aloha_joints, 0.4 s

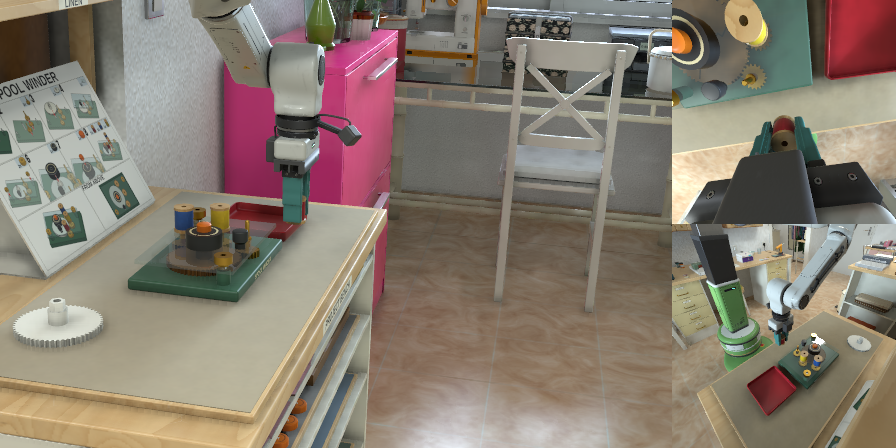R joints -34 90 128 118 -70 -57 -89, 627 -85 100, 0 0 -100, 0 -100 0, 31. Torso joints 514. Base. Camera 281 1294 554, 19 -93 -32, -98 -21 3
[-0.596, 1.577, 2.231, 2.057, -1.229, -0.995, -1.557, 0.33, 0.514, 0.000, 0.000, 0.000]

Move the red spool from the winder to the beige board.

[-0.555, 1.462, 2.300, 1.983, -1.119, -0.970, -1.606, 0.00, 0.513, 0.000, 0.000, 0.000]
